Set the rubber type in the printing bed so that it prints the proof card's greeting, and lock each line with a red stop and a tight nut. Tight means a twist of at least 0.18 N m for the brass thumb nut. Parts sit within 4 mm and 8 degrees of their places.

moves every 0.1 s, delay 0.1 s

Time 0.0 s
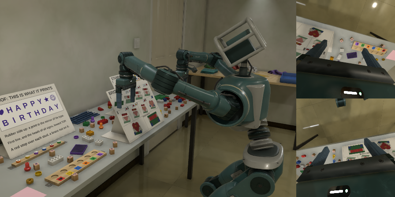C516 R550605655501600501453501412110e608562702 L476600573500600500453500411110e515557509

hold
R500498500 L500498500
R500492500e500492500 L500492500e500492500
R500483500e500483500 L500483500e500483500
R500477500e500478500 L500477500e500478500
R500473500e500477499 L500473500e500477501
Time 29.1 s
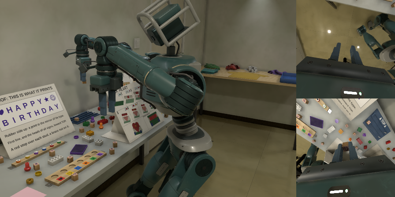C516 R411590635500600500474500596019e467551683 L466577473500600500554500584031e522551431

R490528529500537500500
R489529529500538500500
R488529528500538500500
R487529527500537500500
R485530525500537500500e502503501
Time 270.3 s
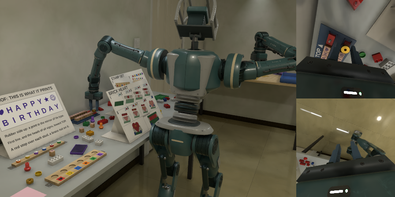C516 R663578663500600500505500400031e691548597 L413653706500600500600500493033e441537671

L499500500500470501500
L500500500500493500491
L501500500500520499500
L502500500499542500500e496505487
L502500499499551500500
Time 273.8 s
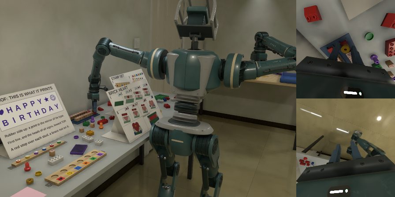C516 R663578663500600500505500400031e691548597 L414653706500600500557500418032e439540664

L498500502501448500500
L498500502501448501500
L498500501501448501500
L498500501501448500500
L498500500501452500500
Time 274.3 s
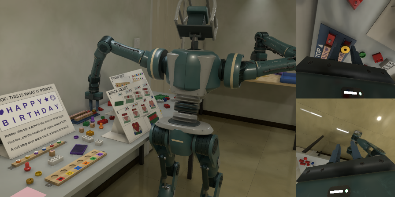C516 R663578663500600500505500400031e691548597 L413653706500600500600500502032e441537670

L499500500500469500500
hold
hold
hold
L501500500500522500491
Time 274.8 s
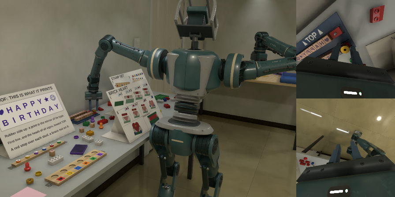C516 R663578663500600500505500400031e691548597 L413653706500600500596500529032e441537672

L502500500500544500500
L502500499499552500500
L502500499499552500500e496506485
L502500498499552499500
L501500498499552499500
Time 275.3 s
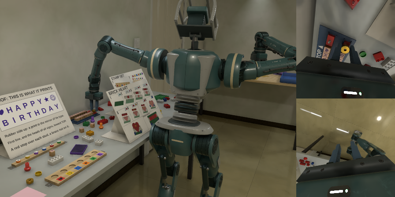C516 R664578663500600500505500400031e691548597 L414653706499600500587501451026e439539666

L501500498499552500500
L501500498500548500500
L500500498500530500500
L499500500500507500506
L498500501500480500500
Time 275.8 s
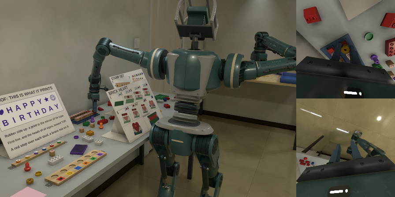C516 R663578663500600500505500400031e691548597 L415653706499600500530501405026e438541661

L498500502500458500500
L499500502501449500500e502496511
L499500502501448500500
L498500502501448500500
L498500501500448501500
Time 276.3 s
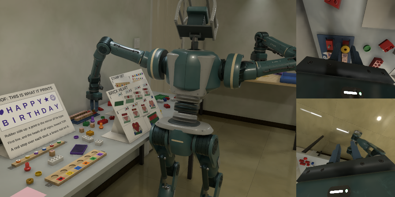C516 R663578663500600500505500400031e691548597 L414653706500600500589500455032e440538667

L498500501500448501500
L498500500501451500500
L498500500501470500500
L499500500500493500491e499501498
L501500500500520500500
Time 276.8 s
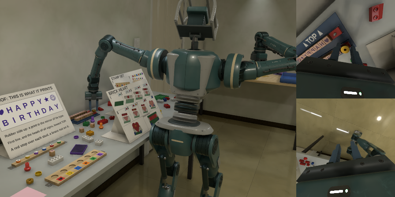C516 R663578663500600500505500400031e691548597 L413653706500600500596500528032e441537672

L502500500500541500500
L503500499499551500500
L502500499499553500500
L502500498499553500500
L502500498499552499500
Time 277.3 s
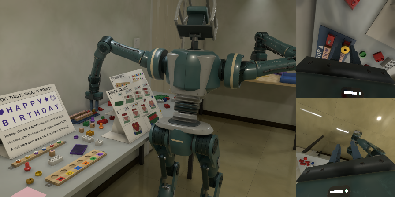C516 R664578663500600500505500400031e691548597 L414653706499600500582501443026e439539666

L501501497499552499500
L500501497499548500500
L500501498500530500500e498505491
L499500499500507500510
L498500501500480500506
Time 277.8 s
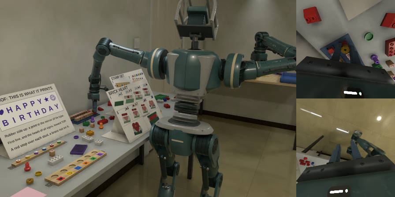C516 R664578663500600500505500400031e691548597 L415653706500600500530501405026e438541661

L499500503500459500500
L499500503501449500500
L498500502501448501500
L498500501501448501500e503495511
L498500501501448500500
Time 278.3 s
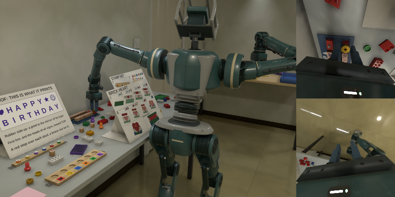C516 R663578663500600500505500400031e691548597 L414653706499600500589501455032e440538667

L498500501501448500500
L498500500500451500500
L499500500500469500500
L499500500500493500491
L501500500500521500500
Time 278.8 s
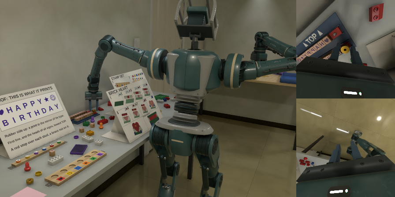C516 R663578663500600500505500400031e691548597 L413653706500600500596500529032e441537672

L502500500500542500500
L502500500499551500500
L502500499499552500500
L502500498499552499500e496507484
L502500498499552499500
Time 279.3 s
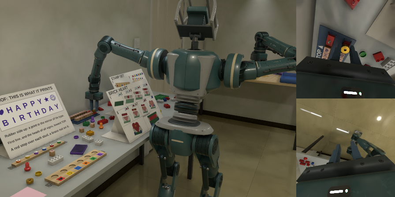C516 R664578663500600500505500400031e691548597 L414653706499600500587501451026e439539666

L501500498500552500500
L501500498500549500500
L500500498499530500500
L499500499499511500500
hold
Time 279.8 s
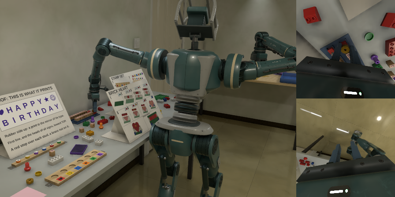C516 R663578663500600500505500400031e691548597 L415653706499600500530500404026e438541661

L499500500500500500500
hold
hold
L499500501500478500506
L498500502501456500500
L498500502501447501500e502495511
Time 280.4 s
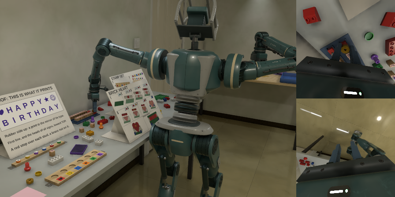C516 R663578663500600500505500400031e691548597 L414653706500600500549500413032e439540663

L498500502500447501500
L498500502501448500500
L498500502501448500500
L498500501501448500500
L498500500500452501500
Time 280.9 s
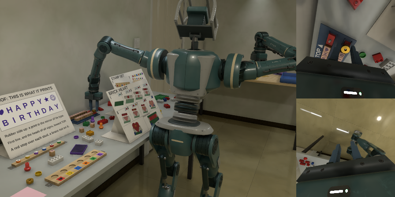C516 R663578663500600500505500400031e691548597 L413653707500600500600500503032e440538670

L499500500500470500500
L500500500500493500491
L501500500500520500500
L502500500500542500500
L502500499499551500500
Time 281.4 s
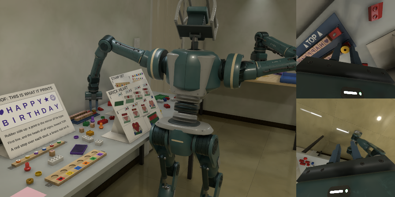C516 R663578663500600500505500400031e691548597 L413653707500600500600500508027e441538670

L502500499499552500500e495508484
L502500498499552499500
L501500498500552499500
L501500498499552500500
L500501498499548500500
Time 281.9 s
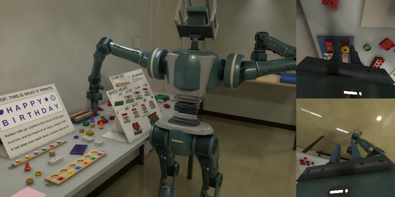C516 R664578663500600500505500400031e691548597 L415653706499600500554500416027e438541662

L500500498500530500500
L499500499500508500510
L499500501500480500506
L499500503501458500500
L499500503501449500500
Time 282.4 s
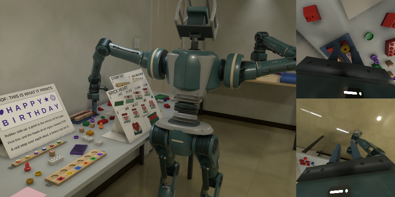C516 R663578663500600500505500400031e691548597 L415653706500600500549500413033e439540663

L498500502500448500500
L498500501500448500500e502497511
L498500501501448501500
L498500501501448501500
L498500500501451500500
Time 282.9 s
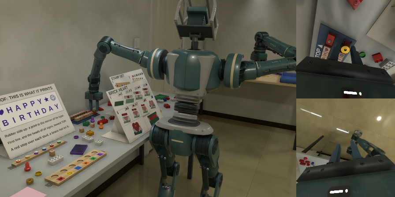C516 R663578663500600500505500400031e691548597 L413653707499600500600501493033e440538670

L498500500501470500500
L499500500500493500491
L501500500499520500500
L502500500499542500500
L502500499500551500500
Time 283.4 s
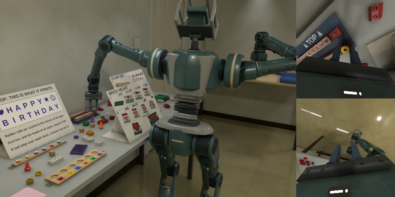C516 R663578663500600500505500400031e691548597 L413653707500600500600500508027e440538670

L502500499500552500496
L502500498499552500500
L501500498499553500500e496508485
L501500498499552499500
L500500498499548499500
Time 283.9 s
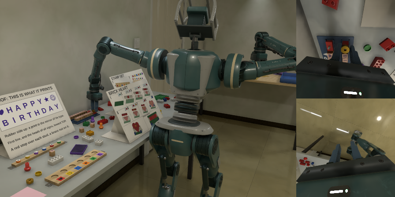C516 R664578663500600500505500400031e691548597 L415653706499600500561501421026e438541662

L500500498500530500500
L500500500500508500510
L499500501500480500506
L499500502500458500500
L499500502501449501500
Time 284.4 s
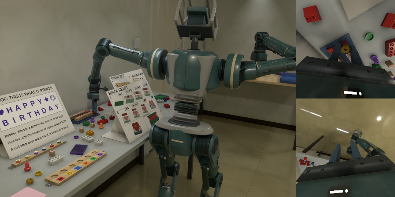C516 R663578663500600500505500400031e691548597 L414653706500600500558500418032e439541663

L498500502501448501500
L498500502501448500500e502497510
L498500501501448500500
L498500501501448500500
L498500500500452500500
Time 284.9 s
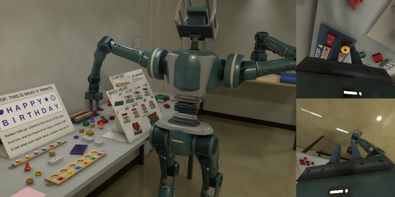C516 R663578663500600500505500400031e691548597 L413653707500600500600500502032e440538669

L498500500500470500500
L499500500500489500500
hold
hold
L501500500500522500491
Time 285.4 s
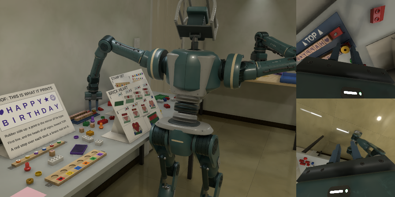C516 R663578663500600500505500400031e691548597 L413653706500600500596500530032e441537672

L502500500500544500500
L503500500499552500500
L502500499499552500500
L502500498500552500500e496506484
L501500498500552499500
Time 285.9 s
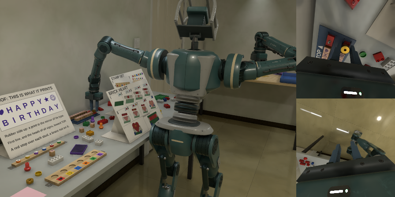C516 R664578663500600500505500400031e691548597 L414653706499600500587501451027e439539665

L501500498499552499500
L500500497499549500500
L500500498500531500500
L499500499500507500510
L498500501500480500505
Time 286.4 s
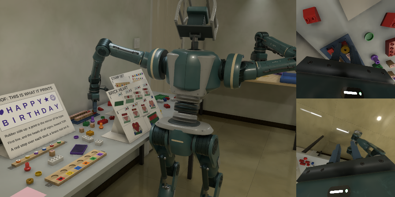C516 R663578663500600500505500400031e691548597 L415653705500600500531500405033e438542661

L499500503500458500500
L499500503500449501500e502495511
L498500502501448501500
L498500501501448500500
L498500501501448500500
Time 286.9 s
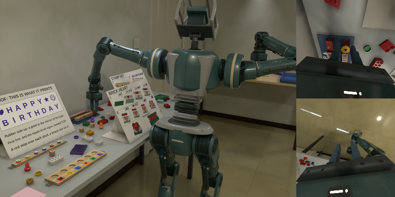C516 R663578663500600500505500400031e691548597 L414653706500600500593500464032e439539667

L498500501501448501500
L498499500501451501500
L499499500500470500500
L500500501500493500491
L501501500500520500500
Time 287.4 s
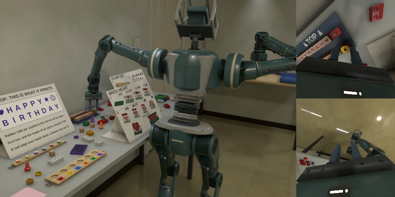C516 R663578663500600500505500400031e691548597 L413653706500600500596500528032e441537671

L502501500499542499500
L502501499499551499500
L502501499499552500500e496507484
L502501498500553500500
L501501498500553499500
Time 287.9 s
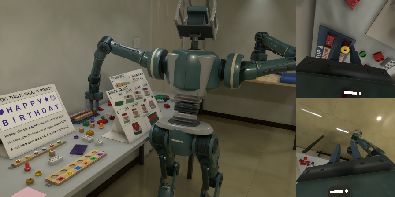C516 R664578663500600500505500400031e691548597 L414653706499600500582501443027e439540665

L501501497499552499500
L500501497499548500500
L499501498500530500500
L499501499500507500510
L498501501500480501505
